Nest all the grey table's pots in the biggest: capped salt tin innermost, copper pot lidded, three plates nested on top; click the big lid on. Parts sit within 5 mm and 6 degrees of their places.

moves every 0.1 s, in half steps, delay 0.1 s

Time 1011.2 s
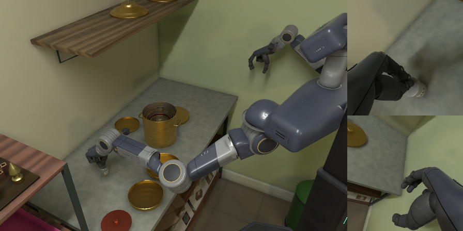C536 R609673586500600500428500569054t515512625i524581625m506581625r490540566l479539559e688666546 L420728474500600500577500436000t514452622i523451625m505451624r490459557l479460552e500677407

Lt506470482i495517491m499515491r500498499l500499499
Lt506470481i495517491
Lt505475485i495513493m499513492r500499498l500499499
Lt503480488i497509495m499509494
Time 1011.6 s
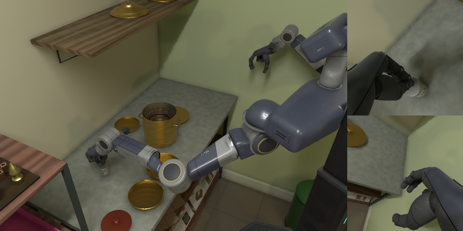C536 R609673586500600500428500569054t515512625i524581625m506581625r490540566l479539559e688666546 L421727474500600500577500436000t515451622i524453624m506451624r490457556l478458551e500677407

Lt501496496i500498500m499497499r500501502l500501501
L503496500t500521502i502480503m499484502r500501504l500501504
L502494499t499535503i502470503m500472503r500502509l501503506
L502494499t499534503i501476502r500501505l501502507
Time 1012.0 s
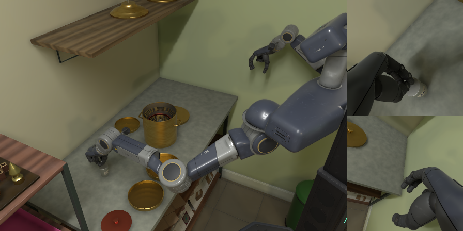C536 R609673586500600500428500569054t515512625i524581625m506581625r490540566l479539559e688666546 L421727474500600500577500436004t516460622i526441626m505442625r490458559l478459553e500677407

L502494499t499519500i500485499m500484500
L502494499i497494499m501493500r500500502
L502494499t500502500i498497499m501497500l500500501
L504494499r500500502
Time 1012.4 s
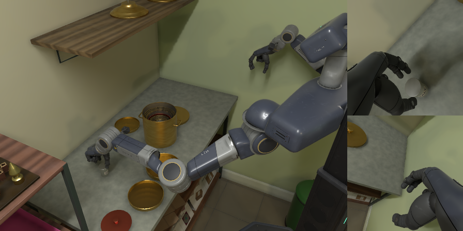C536 R609673586500600500428500569054t515512625i524581625m506581625r490540566l479539559e688666546 L420726474500600500577500436051t515486623i526420626m505420626r490459564l479461559e500676407

L504494499t500500501r500500502
L502496499t501499501i499501499m501501499
hold
hold
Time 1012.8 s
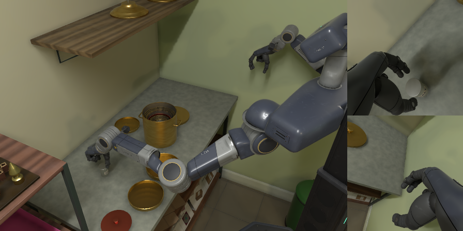C536 R609673586500600500428500569054t515512625i524581625m506581625r490540566l479539559e688666546 L421725474500600500577500436051t515486624i524421626m506421625r490460566l478461559e500676407

L504508499
L504520499
L504526499
L503524500
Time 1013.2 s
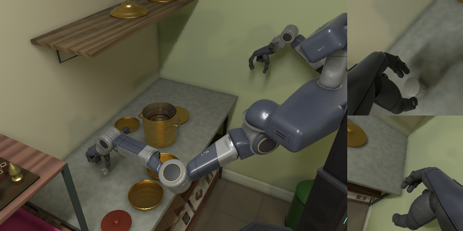C536 R609673586500600500428500569054t515512625i524581625m506581625r490540566l479539559e688666546 L421728474500600500577500436050t515486625i524421625m507421625r490460566l478461559e501678408

hold
L502502499
hold
hold
Lt500496500i500504500m500504500
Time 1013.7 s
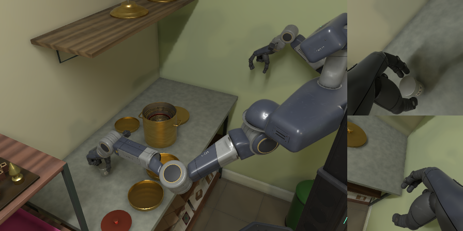C536 R609673586500600500428500569054t515512625i524581625m506581625r490540566l479539559e688666546 L421731474500600500577500436050t515486625i524421625m507421625r490460566l478461559e501679408

Lt500488500i500511500m500512500
Lt500490499i499505500m499504500r500500499
Lt500499500i500502500m500502500r500501500
Lt501490498i499505499m500506498r500500499
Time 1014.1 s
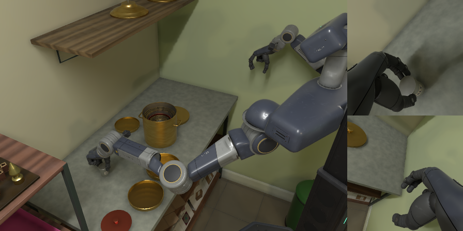C536 R609673586500600500428500569054t515512625i524581625m506581625r490540566l479539559e688666546 L421731474500600500577500436038t515480625i524427625m506427625r490460566l478461559e501679408

Lt502474493i499515497m500515496r500500497l501499498
Lt504460484i498521494m499520492
Lt504460484m499519492r500500497l501499497
L502496499i497521494m499520492r500500497
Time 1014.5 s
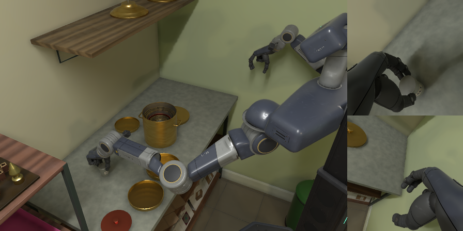C536 R609673586500600500428500569054t515512625i524581625m506581625r490540566l479539559e688666546 L421731474500600500577500436033t516477624i525429625m506429625r490460563l479460557e501679408

L502484499t503463486i497520494m499519493l500500498
L502470499t503466488i497518495m499518494r500500497l500500498
L503464498t502470490i497516496m500515495l500500498
L504468499502500499500t502473492i498514497m500513496r500499497l500499498
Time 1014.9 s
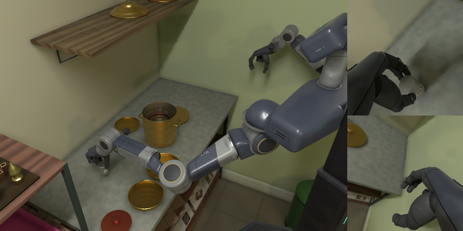C536 R609673586500600500428500569054t515512625i524581625m506581625r490540566l479539559e688666546 L421726474500600500577500436033t516477624i524429625m506429625r490460560l479460554e501677407

L503480500t501476493i498513497m500512496l500499498
Lt501479494i499512497m500511496r500499498l500499498
Lt500480495i499511498m500510497l500499498
Lt500481495r499499499
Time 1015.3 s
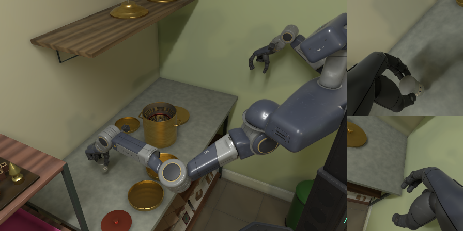C536 R609673586500600500428500569054t515512625i524581625m506581625r490540566l479539559e688666546 L421724474500600500577500436034t515478624i524429625m506429625r490459557l478459552e500676407

Lt501478494i498511497m500511496
Li498511497r499499499
Lt502476494i498512497m500512496r500499499
L512488508500502500500t502474493i498513497m500513496e499490496
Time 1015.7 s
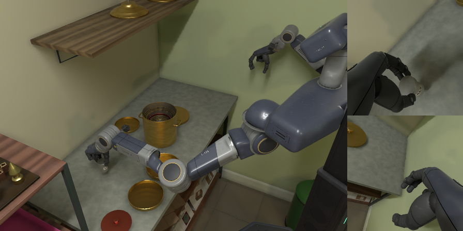C536 R609673586500600500428500569054t515512625i524581625m506581625r490540566l479539559e688666546 L421724474500600500577500436034t515478624i524430625m506429625r490458556l478458551e500676407

L525472521500504500500t502474492
L539452536500506500500
L549440548500508500500
L554434554500508500500
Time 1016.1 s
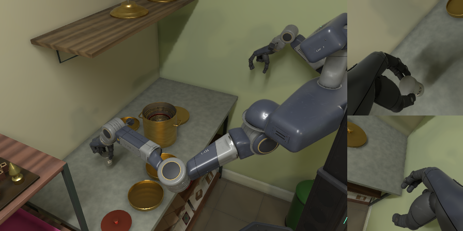C536 R609673586500600500428500569054t515512625i524581625m506581625r490540566l479539559e688666546 L428715482500600500574500433033t515478624i524429626m506429625r490457556l478458551e499673406

L558432556500508500500
L558432556500510500500e487468516
L558434556500510500500e485462520
L556434555500508500500
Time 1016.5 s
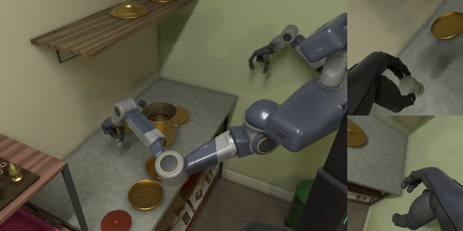C536 R609673586500600500428500569054t515512625i524581625m506581625r490540566l479539559e688666546 L441701495500600500569500428033t515478624i524429626m506429625r490457556l478458551e497667409

L558434556500508500500
L559436558500510500500
L561444561502510499500t502475493
L567460565502510499500e491470543
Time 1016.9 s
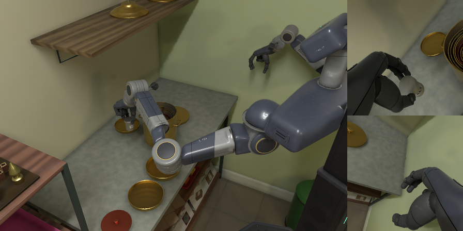C536 R609673586500600500428500569054t515512625i524581625m506581625r490540566l479539559e688666546 L454687508500600500564500423033t515478624i524429626m506429625r490457556l478458551e494661416

L569474568500508500500
L572488571500508500500
L573496572500510500500
L572498571500510500500t502476494e502492560
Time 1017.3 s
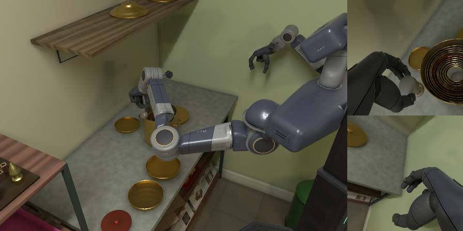C536 R609673586500600500428500569054t515512625i524581625m506581625r490540566l479539559e688666546 L469684524500600500559500419033t515478624i524429626m506429625r490457556l478458551e494657428

L570500569500508500500e505490560
L558506556502508499500e506496549
L540514537502506499500
L519514518t502476494i498512497m500511496
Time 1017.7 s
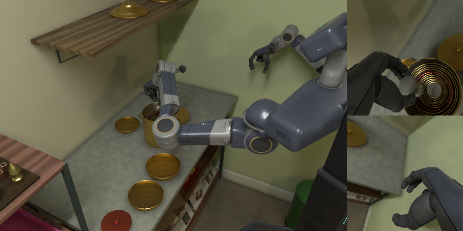C536 R609673586500600499428500569054t515512625i524581625m506581625r490540566l479539559e688666546 L481686536500600500554500416034t515478624i524430625m506430625r490457556l478458551e495656438

hold
hold
L500498497
hold
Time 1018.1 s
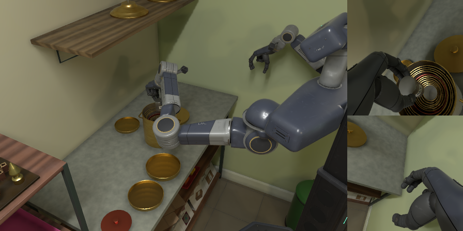C536 R609673586500600499428500569054t515512625i524581625m506581625r490540566l479539559e688666546 L482687537501600500554500416034t515479625i523430625m506430625r490457556l478458551e495657438

hold
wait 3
L499524498
L497552500
L497570502
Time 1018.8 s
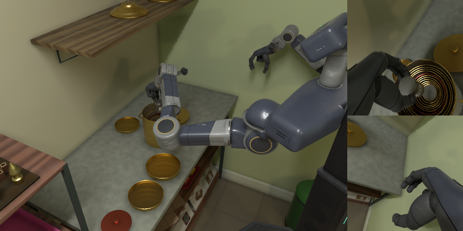C536 R609673586500600499428500569054t515512625i524581625m506581625r490540566l479539559e688666546 L482692537501600500554500416034t515479625i523430625m506430625r490457556l478458551e495660438

L497576502e506536498
L498570501
L499556498
L502552499
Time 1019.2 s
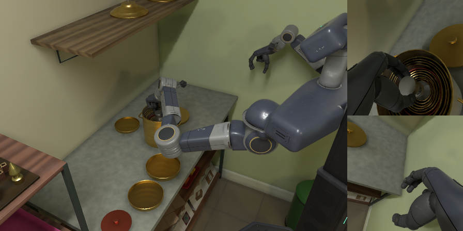C536 R609673586500600499428500569054t515512625i524581625m506581625r490540566l479539559e688666546 L481709538501600500554500416034t515479625i523430625m506430625r490457556l478458551e496668437

L500550497
L499536493
L497516490
L497504490
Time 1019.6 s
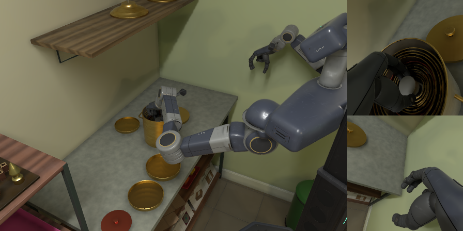C536 R609673586500600499428500569054t515512625i524581625m506581625r490540566l479539559e688666546 L480716537501600500554500416034t515479625i523430625m506430625r490457556l478458551e498672436

L499500496
L502500503
L505500506
hold
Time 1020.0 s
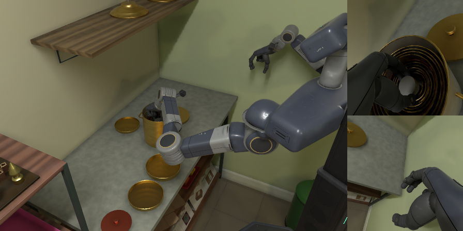C536 R609673586500600499428500569054t515512625i524581625m506581625r490540566l479539559e688666546 L481716537501600500554500416034t515479625i523430625m506430625r490457556l478458551e498673436

hold
hold
L503498498
L505498496
hold
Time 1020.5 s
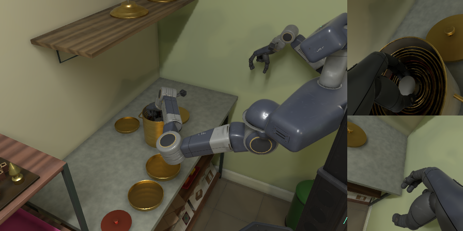C536 R609673586500600499428500569054t515512625i524581625m506581625r490540566l479539559e688666546 L481716537501600501554500416034t515479625i523430625m506430625r490457556l478458551e498673436

hold
L502498499
hold
Lt501482496i499509498m500508497
Lt500494499i500503499m500503499
Lt500501500i500499500m500499500
Lt500502500i500498500m500498500
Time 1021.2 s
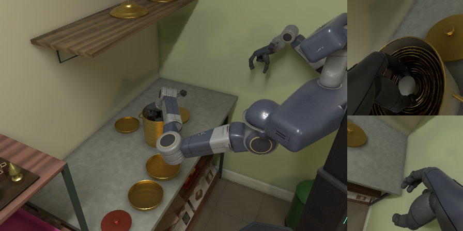C536 R609673586500600499428500569054t515512625i524581625m506581625r490540566l479539559e688666546 L481716537501600500554500416035t514480625i524429625m506429625r490457556l478458551e498673436

Lt500503500i500497500m500497500
Lt500503500i500496500m500496500
Lt500503500i500496500m500496500r500500503l500502504
Lt501501500r500501504l500501503
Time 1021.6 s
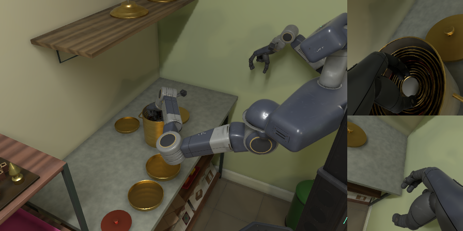C536 R609673586500600499428500569054t515512625i524581625m506581625r490540566l479539559e688666546 L481716537501600500554500416043t514483625i524425625m506425625r490457556l478458551e498673436

Lr500502507l501502506
Lr500501504l501500503
L502494499r500499503l500500503e497490502
L502474499r500500502l500500502
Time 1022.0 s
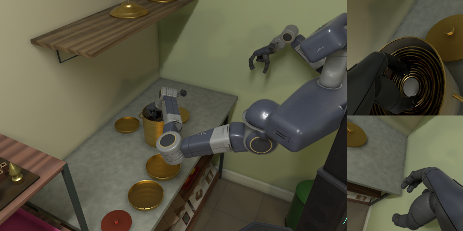C536 R609673586500600499428500569054t515512625i524581625m506581625r490540566l479539559e688666546 L481716537501600500554500416045t515483625i524423625m506423625r490459563l479460557e497672436

L500448497r500500502
L503422498
L502406499r500501501l501500501e490450510
L502416499r500501501
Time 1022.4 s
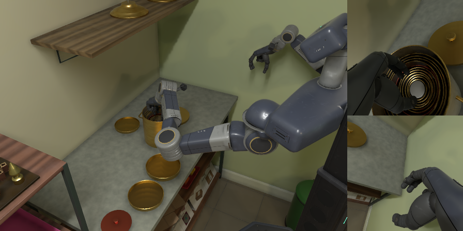C536 R609673586500600499428500569054t515512625i524581625m506581625r490540566l479539559e688666546 L481703537501600501554500416045t515484625i524423625m506423625r490459565l478460558e496664437

L502440499r500501501
L502468499l500501501
hold
hold
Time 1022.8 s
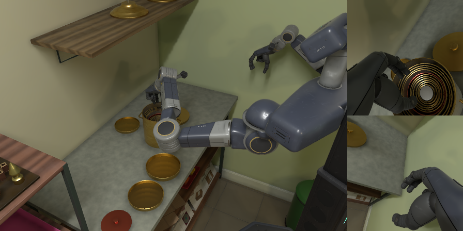C536 R609673586500600499428500569054t515512625i524581625m506581625r490540566l479539559e688666546 L481692538500600501554500416045t515484625i524423625m506423625r490460566l479461560e495660438

hold
hold
L493498475500492500500t500495500i500504500m500504500
L481494451500482500500i500505500m500505500
L471492428501472502500t500495500i500505500m500505500
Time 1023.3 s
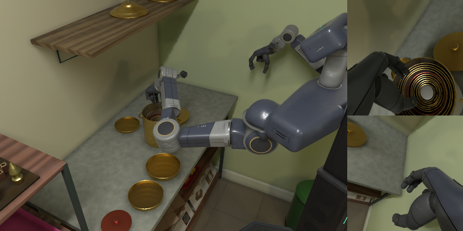C536 R609673586500600499428500569054t515512625i524581625m506581625r490540566l479539559e688666546 L480692534501600500558500418041t515481625i524425625m506425625r490460566l479461560e494660434

L467490414500466500500t500491498i500504499m500504499r500500499l500499499e495496443
L465490408500464500500t500498500i500501500m500501500r500500501e497492438
L465490408500462500500e500492439
L466492409500462500500r500500501l501500500
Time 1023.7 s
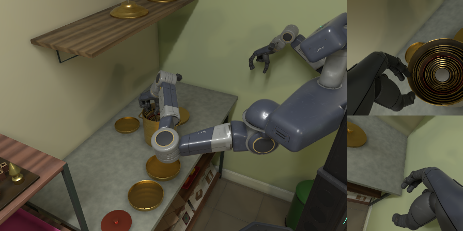C536 R609673586500600499428500569054t515512625i524581625m506581625r490540566l479539559e688666546 L472690516500600501577501436031t515475624i524429625m506429625r490460566l478461559e494660420

L466490409497464500500
L466490409497464500500
L466492412500464500500
L473494427500470500500e509496463
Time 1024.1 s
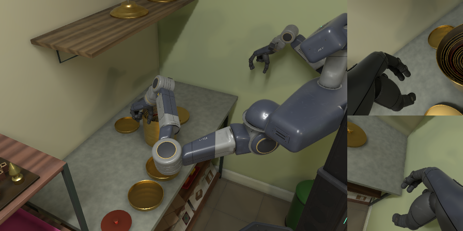C536 R609673586500600499428500569054t515512625i524581625m506581625r490540566l479539559e688666546 L465689496500600501592501460033t515477625i524429625m506429625r490460566l479461559e496660408

L482494448500478500500e506492475
L490496472
hold
hold
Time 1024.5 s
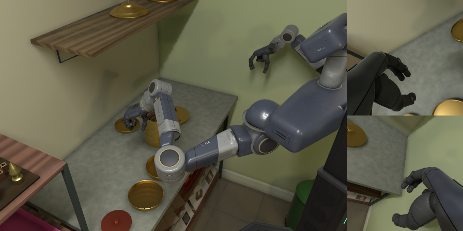C536 R609673586500600500428500569054t515512625i524581625m506581625r490540566l479539559e688666546 L461688486500600501596501473033t515477625i524429625m506429625r490460566l479461559e497660403

hold
B500500501
B500500509
L502498499500498500500 B500500524
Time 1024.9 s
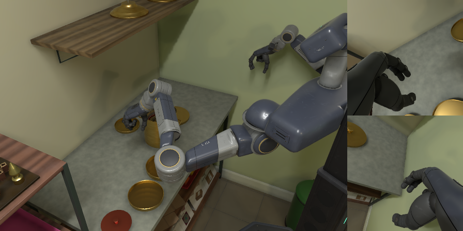C536 R609673586500600499428500569054t515512625i524581625m506581625r490540566l479539559e687666547 L461688486500600501596500473033t515477625i524429625m506429625r490460566l479461559e497660402

B501499541
L500500497500500500500 B501499554
L500500497 B501499562
B500499565
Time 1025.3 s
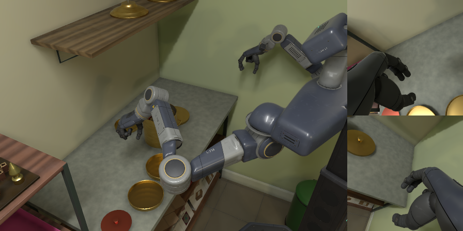C536 R588673583500600499419500559054t515512625i524581625m506581625r490540566l479539559e669666556 L455688464500600501599500487033t515477625i524429625m506429625r490460566l479461559e504659384

B500499563
B501499556
B501499545
B500500530
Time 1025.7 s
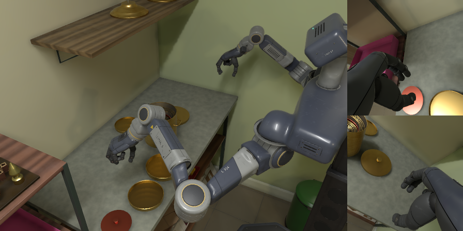C536 R560673574500600500409500542054t515512625i524581625m506581625r490540566l479539559e648666562 L453688431500600501600500506033t515477625i524429625m506429625r490460566l479461559e515660364

B500500513
hold
hold
hold
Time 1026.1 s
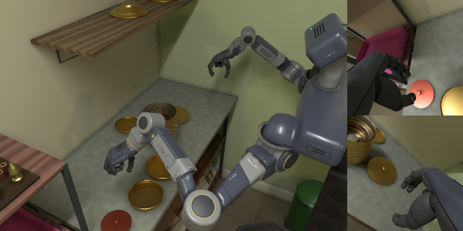C536 R557673572500600500408500540054t515512625i524581625m506581625r490540566l479539559e645666563 L453688427500600501600500509033t515477625i524429625m506429625r490460566l479461559e516660362

hold
hold
L497518490
L493542482500502500500
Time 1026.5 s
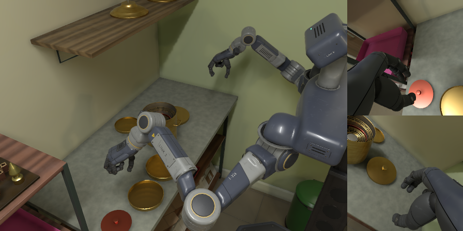C536 R557673572500600499408500540054t515512625i524581625m506581625r490540566l479539559e645666563 L453688427499600501600501509033t515477625i524429625m506429625r490460566l479461559e517661362

L486564473
L483580465500502500500e526540482
L481588464e526540484
L481588464500502500500e525544490
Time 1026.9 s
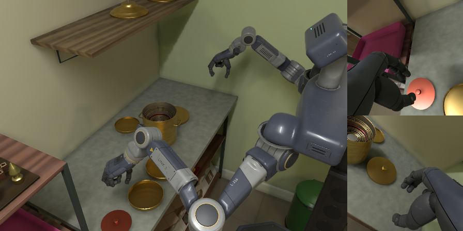C536 R557673572500600499408500540054t515512625i524581625m506581625r490540566l479539559e645666563 L450704421500600500600500507033t515477625i524429625m506429625r490460566l479461559e522669358

L481586464500504500500e525542493
L483582465e523538497
L488566472498502501500e517530499
L491546479e511522501
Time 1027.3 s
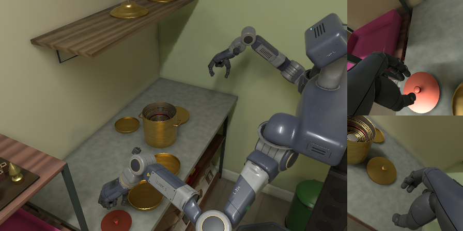C536 R557673572500600499408500540054t515512625i524581625m506581625r490540566l479539559e645666563 L445723413501600500600499505033t515477625i524429625m506429625r490460566l479461559e527677357

L496524488e506510501
hold
hold
hold
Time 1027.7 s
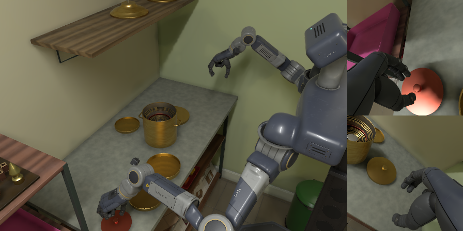C536 R557673572500600499408500540054t515512625i524581625m506581625r490540566l479539559e645666563 L444727411500600500600500505033t515477625i524429625m506429625r490460566l479461559e528679357

hold
hold
L501496502
hold
L503498500
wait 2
L502516499
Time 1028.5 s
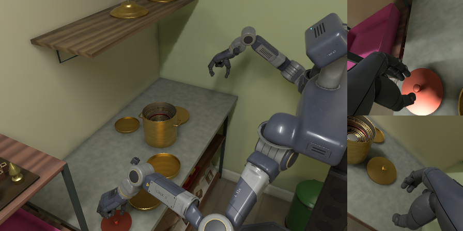C536 R557673572500600499408500540054t515512625i524581625m506581625r490540566l479539559e645666563 L444727411500600500600500505033t515477625i524429625m506429625r490460566l479461559e528679357

L502532499
L503536500
L503532500
L503530500
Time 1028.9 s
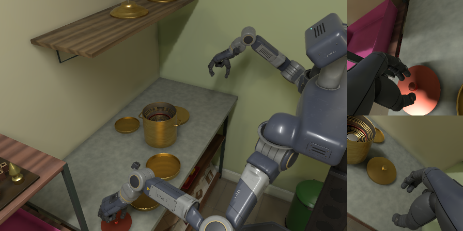C536 R557673572500600499408500540054t515512625i524581625m506581625r490540566l479539559e645666563 L444735411500600500600500505033t515477625i524429625m506429625r490460566l479461559e529682358

L502526499501500502500
L502516499
hold
hold
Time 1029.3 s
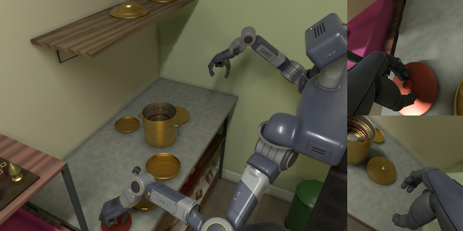C536 R557673572500600499408500540054t515512625i524581625m506581625r490540566l479539559e645666563 L444739411500600500600500505033t515477625i524429625m506429625r490460566l479461559e530685359

hold
Lt500491500i500509500m500508500
Lt500495499i500502499m500502499r500500499
Lt501482495i499509498m500508497r500500498l500500499
Lt500496500i500505500m500505500r500499500l500500501
Li500502501m500503501
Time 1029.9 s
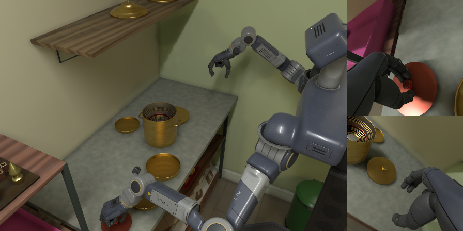C536 R557673572500600499408500540054t515512625i524581625m506581625r490540566l479539559e645666563 L444739411500600500600500505015t516465623i523436624m506435624r490460565l479461559e530685359

Lt500501500m500499500l500500501
Lt502482493i499506497m500505497r500500498l500500498
Lt504470486i498514494m499513494r500500497
L502492499t504470485i498516493m499514493l501500497
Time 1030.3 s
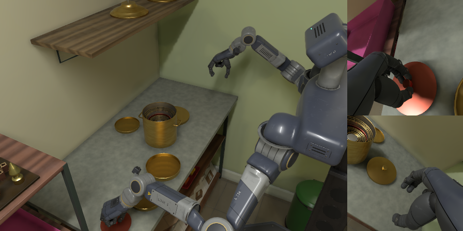C536 R557673572500600499408500540054t515512625i524581625m506581625r490540566l479539559e645666563 L444739411500600500600500505010t516463622i524437624m505438624r490459564l479461558e530685359

L502476499t504471485i497517493m500515493r500500497e492484496
L502466499t504469484i497520492m500517492r500500497l501500498
L503466500500502497500t503470485i497520493m500517493r500500497l500500498
L503474500t503471485i497519493m499516493r500500497l500500498
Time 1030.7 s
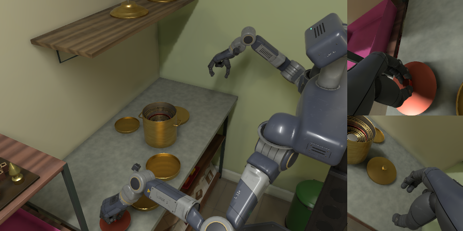C536 R557673572500600499408500540054t515512625i524581625m506581625r490540566l479539559e645666563 L444733411501600500600499504009t516463622i524438625m506439624r490460561l479460555e529681358

L500484500500500500500t502473487i497516494m499514494l500500498
Lt502476489i497514494m499512494r500499497l500499498
Lt502478491i497513495m500511495l500499498
Lt502480492i497512496m501510496r499499498l500499498
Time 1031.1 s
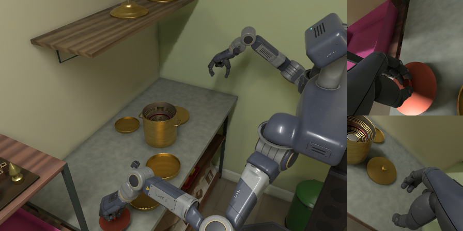C536 R557673572500600499408500540054t515512625i524581625m506581625r490540566l479539559e645666563 L444731411501600500600499504010t516463623i523438625m505439624r490459558l479459552e528681357

Lt501481492i498512496r499499498
L504496502t501481492i499511496m500509496l500499499
L507480515500504500500t501482493m500509496r500499499
L511462530500510500500t501483493r500499499
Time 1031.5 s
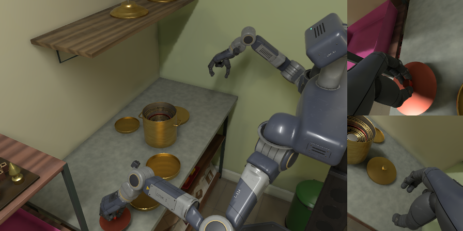C536 R557673572500600499408500540054t515512625i524581625m506581625r490540566l479539559e645666563 L445730412501600500600499503010t516464623i524438625m506439624r490458556l478458551e528680358

L519456556500514503500e477480510
L528456583500514503500e468480521
L529458594500516500500e461480531
L529456594500516500500t501480492
